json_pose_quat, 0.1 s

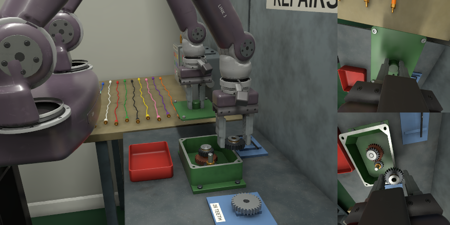R 463 -32 94, -1 -1 -100, 100 2 -1, 53. L 425 239 100, 0 0 -100, 100 2 0, 27. Base. Camera 239 -709 428, 10 93 -34, 99 -12 -6
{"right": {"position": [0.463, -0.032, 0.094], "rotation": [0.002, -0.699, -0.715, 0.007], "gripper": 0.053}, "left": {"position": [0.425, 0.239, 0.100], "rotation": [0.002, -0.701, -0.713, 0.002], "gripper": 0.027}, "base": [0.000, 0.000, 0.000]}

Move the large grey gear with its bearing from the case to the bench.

{"right": {"position": [0.496, -0.043, 0.095], "rotation": [0.000, -0.700, -0.715, 0.005], "gripper": 0.043}, "left": {"position": [0.425, 0.239, 0.101], "rotation": [0.001, -0.701, -0.713, 0.001], "gripper": 0.017}}
